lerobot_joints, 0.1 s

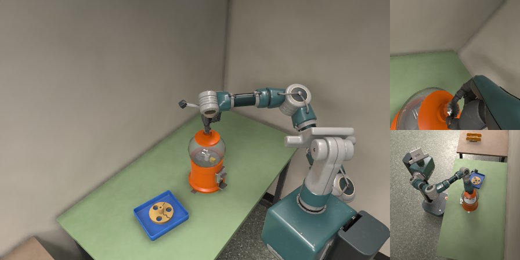R joints 123 18 -105 85 86 -101 104, 587 -45 1176, 0 0 -100, 70 -71 0, 15, tips 13 26 124, 15 67 125, 6 45 63, -10 43 56, -22 42 50. Torso joints 687. Base. Camera -162 555 1910, 64 -46 -61, -59 -81 -1
{"j1.pos": 123.1, "j2.pos": 18.4, "j3.pos": -104.8, "j4.pos": 85.0, "j5.pos": 85.7, "j6.pos": -100.6, "j7.pos": 104.3, "grip.pos": 15, "thumb_x.pos": 12.7, "thumb_y.pos": 26.0, "thumb_z.pos": 124.0, "index_x.pos": 15.3, "index_y.pos": 67.0, "index_z.pos": 125.0, "middle_x.pos": 6.5, "middle_y.pos": 44.8, "middle_z.pos": 62.8, "ring_x.pos": -10.2, "ring_y.pos": 43.1, "ring_z.pos": 55.8, "little_x.pos": -21.9, "little_y.pos": 42.1, "little_z.pos": 50.5, "t1.pos": 686.7, "forward.pos": 0.0, "left.pos": 0.0, "turn_left.pos": 0.0}

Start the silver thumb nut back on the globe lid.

{"j1.pos": 124.4, "j2.pos": 7.7, "j3.pos": -113.3, "j4.pos": 69.8, "j5.pos": 97.5, "j6.pos": -110.9, "j7.pos": 124.2, "grip.pos": 0, "thumb_x.pos": 18.6, "thumb_y.pos": 45.1, "thumb_z.pos": 119.0, "index_x.pos": 17.8, "index_y.pos": 49.6, "index_z.pos": 119.8, "middle_x.pos": 6.5, "middle_y.pos": 44.8, "middle_z.pos": 62.8, "ring_x.pos": -10.6, "ring_y.pos": 42.6, "ring_z.pos": 55.6, "little_x.pos": -21.5, "little_y.pos": 42.1, "little_z.pos": 50.3, "t1.pos": 686.2, "forward.pos": 0.2, "left.pos": -0.1, "turn_left.pos": 0.0}
